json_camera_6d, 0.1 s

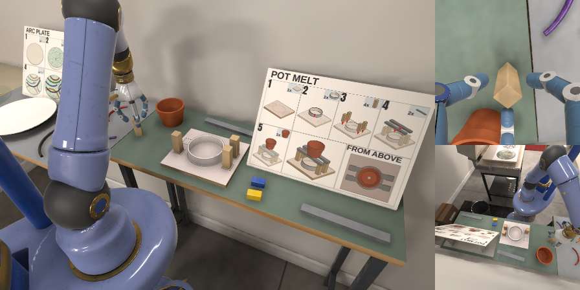R -289 -93 950, 3 76 65, -42 -58 70, 52, tips 0 -34 147, 30 17 146, -29 17 147. Base. Camera 606, -3 -76 -65
{"arm": {"position": [-0.289, -0.093, 0.950], "rotation": [-0.909, 0.291, -0.299, -0.416, -0.580, 0.700], "gripper": 0.052, "thumb": [0.000, -0.034, 0.147], "index": [0.030, 0.017, 0.146], "middle": [-0.029, 0.017, 0.147]}, "base": [0.000, 0.000, 0.000]}

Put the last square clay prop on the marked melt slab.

{"arm": {"position": [-0.289, -0.087, 0.955], "rotation": [-0.908, 0.293, -0.298, -0.417, -0.581, 0.699], "gripper": 0.052, "thumb": [0.000, -0.035, 0.146], "index": [0.030, 0.017, 0.146], "middle": [-0.029, 0.017, 0.147]}, "base": [0.000, 0.000, 0.000]}
